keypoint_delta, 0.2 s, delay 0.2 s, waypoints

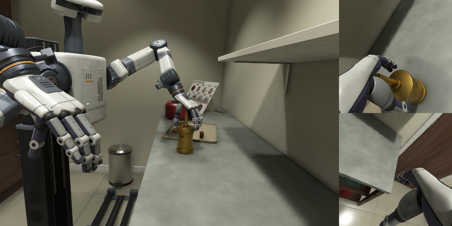R -175 147 346, 0 100 0, 98 0 -20, 96, tips 15 -12 123, 21 106 124, 4 106 125, -13 107 122, -28 104 102. L 79 227 905, 0 100 0, -81 0 58, 87, tips 15 4 124, 24 -98 125, 7 -98 125, -10 -40 66, -22 -39 60. Base. Camera 1147, 1 19 98, 100 -3 0

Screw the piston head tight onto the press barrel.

R501500500 L500500500480500410522500588t500500500i500498500m500500500l500500500 B500500499
